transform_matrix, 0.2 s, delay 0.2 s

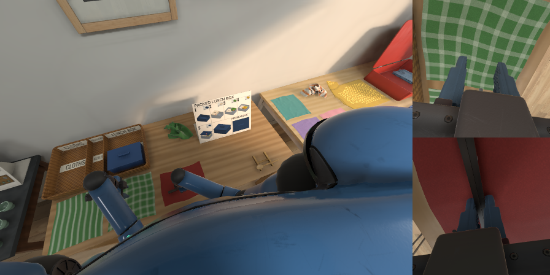R 314 36 783, 1 0 -100, 100 1 1, 12. L 365 325 903, -1 1 -100, -100 -1 1, 39. Base. Camera 94 -24 1661, 49 -18 -85, -35 -94 0
right matrix: -0.011 1.000 0.008 0.314 1.000 0.011 0.003 0.036 0.003 0.008 -1.000 0.783; gripper: 0.012
left matrix: 0.012 -1.000 -0.006 0.365 -1.000 -0.012 0.006 0.325 -0.006 0.006 -1.000 0.903; gripper: 0.039
base: 0.000 0.000 0.000

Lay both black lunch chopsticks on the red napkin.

right matrix: -0.011 1.000 0.008 0.314 1.000 0.011 0.002 0.036 0.002 0.008 -1.000 0.775; gripper: 0.009
